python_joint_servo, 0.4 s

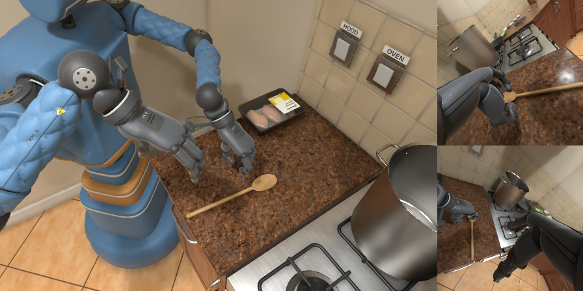R joints 113 67 -66 112 85 -99 43, 469 -341 309, 0 0 -100, 100 0 0, 96, tips 17 -13 122, 29 106 123, 6 107 125, -18 107 121. L joints 88 -6 -81 70 47 -67 54, 585 -167 80, 8 -8 -99, -89 43 -10, 13, tips 17 -26 108, 26 -66 109, 6 -44 75, -13 -40 67. Torso joints 345. Camera 641 -665 774, -14 62 -77, 97 23 0
right.servo_j([1.973, 1.166, -1.146, 1.958, 1.486, -1.720, 0.757])
right.gripper.move(0.096)
right.move_thumb(0.017, -0.013, 0.122)
right.move_index(0.029, 0.106, 0.123)
right.move_middle(0.006, 0.107, 0.125)
right.move_ring(-0.018, 0.107, 0.121)
left.servo_j([1.537, -0.102, -1.418, 1.220, 0.820, -1.168, 0.948])
left.gripper.move(0.013)
left.move_thumb(0.017, -0.026, 0.108)
left.move_index(0.026, -0.066, 0.109)
left.move_middle(0.006, -0.044, 0.075)
left.move_ring(-0.013, -0.040, 0.067)
torso.move(0.345)

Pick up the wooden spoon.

right.servo_j([1.974, 1.166, -1.145, 1.957, 1.487, -1.722, 0.756])
left.servo_j([1.540, -0.261, -1.518, 0.964, 0.870, -0.979, 0.896])
left.move_index(0.026, -0.067, 0.109)
left.move_middle(0.006, -0.044, 0.074)
torso.move(0.344)
